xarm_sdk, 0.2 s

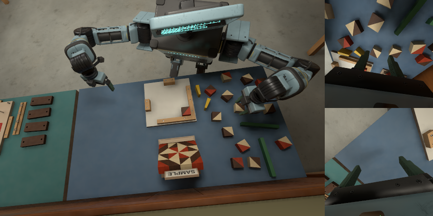R 457 -381 172, -1 0 -100, 0 100 0, 110. L 407 331 155, 1 -22 -98, 90 42 -9, 53. Base. Camera 795 122 937, -35 -18 -92, -27 96 -9
right.set_servo_cartesian([457.1, -381.4, 171.8, -179.9, -0.8, 180.0])
right.set_gripper_position(850)
left.set_servo_cartesian([407.0, 331.4, 155.0, -174.8, 11.8, 116.0])
left.set_gripper_position(410)
base.move(0.0, 0.0, 0.0)

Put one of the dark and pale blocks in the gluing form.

right.set_servo_cartesian([457.3, -381.4, 171.1, -180.0, -0.8, 180.0])
left.set_servo_cartesian([408.2, 320.0, 159.3, -176.0, 9.8, 112.0])
base.move(-0.1, 0.0, 0.0)
